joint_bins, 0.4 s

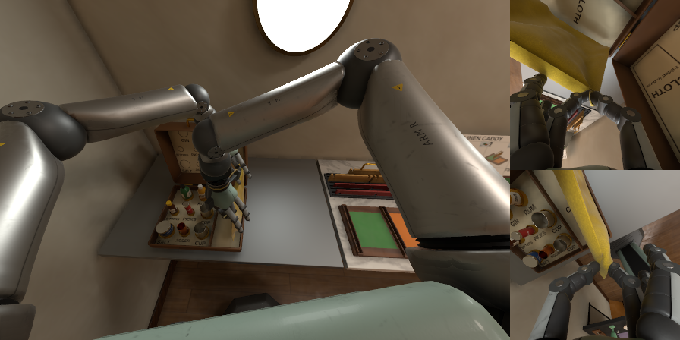R joints 109 3 -110 106 -63 16 -43, 415 56 249, -6 5 -100, -57 -82 -1, 0, tips 0 -1 143, 23 77 145, 0 12 149, -23 77 146. L joints 98 16 -104 76 -63 19 -11, 614 -5 261, 1 -33 -94, 97 24 -7, 0, tips 0 2 143, 23 -77 145, 0 -10 148, -23 -77 145. Torso joints 861. Base. Head -8 48. Camera 135 -10 766, 66 -9 -75, -14 -99 0

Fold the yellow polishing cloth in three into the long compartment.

128 128 128 128 128 128 128 1 128 128 128 128 128 128 128 128 128 128 128 128 128 128 128 128 128 128 128 0 128 128 128 128 128 128 128 128 128 128 128 128 128 128 128 128 128 128
